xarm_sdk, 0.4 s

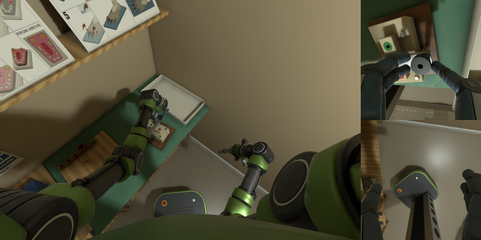R 326 -332 107, 6 -4 -100, -54 -84 0, 126, tips 0 -75 146, 12 74 147, -12 74 147. L 626 77 131, -10 14 -99, 57 -81 -17, 33, tips 0 25 145, 12 -25 147, -12 -25 147. Base. Camera 101 -7 970, 50 -5 -86, -9 -100 0
right.set_servo_cartesian([325.8, -331.9, 107.0, 179.9, -3.9, -32.5])
right.set_gripper_position(850)
right.move_thumb(0.0, -74.9, 145.6)
right.move_index(11.5, 73.6, 146.7)
right.move_middle(-11.5, 73.6, 146.7)
left.set_servo_cartesian([626.3, 77.2, 131.3, -170.3, 0.1, 35.2])
left.set_gripper_position(221)
left.move_thumb(0.0, 25.2, 145.3)
left.move_index(11.5, -24.8, 146.6)
left.move_middle(-11.5, -24.5, 146.8)
base.move(0.0, 0.0, 0.0)

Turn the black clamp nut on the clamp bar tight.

right.set_servo_cartesian([325.8, -332.0, 106.9, 179.9, -3.9, -32.5])
left.set_servo_cartesian([628.5, 76.8, 131.9, -171.0, -0.5, 66.0])
left.set_gripper_position(222)
left.move_thumb(0.0, 24.4, 145.2)
left.move_index(11.5, -24.9, 146.5)
left.move_middle(-11.5, -24.0, 146.7)
base.move(0.1, -0.1, 0.0)
